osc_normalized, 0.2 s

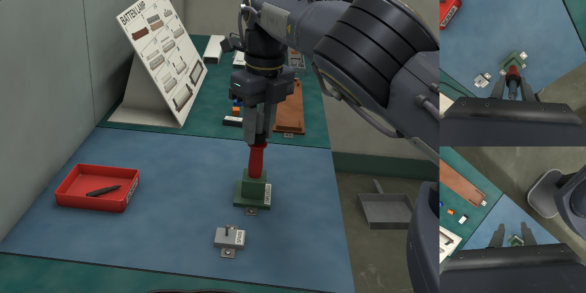R 299 -355 232, 0 0 -100, -72 69 0, 35. L 449 -194 139, 0 0 -100, -71 -71 0, 32. Base. Camera 432 561 524, 10 -87 -48, -99 -13 4

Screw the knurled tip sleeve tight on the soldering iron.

[0.000, 0.000, 0.000, 0.000, 0.000, 0.000, 0.36, 0.000, 0.000, 0.000, 0.000, 0.001, -0.009, 0.34, 0.000, 0.000, 0.000]
